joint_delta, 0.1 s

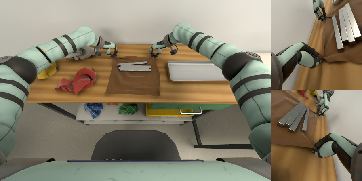R joints 74 37 -67 53 124 -60 -35, 634 -121 862, 1 2 -100, 39 92 3, 0, tips 13 38 102, 18 48 105, 3 45 103. L joints 70 44 -65 66 106 -52 -9, 631 140 868, 2 -2 -100, -63 78 -3, 0, tips 13 -37 102, 19 -47 105, 4 -45 103. Torso joints 248. Base. Head 0 55. Camera 127 0 1354, 47 0 -88, 0 -100 0

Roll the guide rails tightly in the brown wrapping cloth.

R500499501498500500499509t500488502i500504500m500507502 L500500500499500500499500t502492497i498509497m500500500 B500500500 E499500
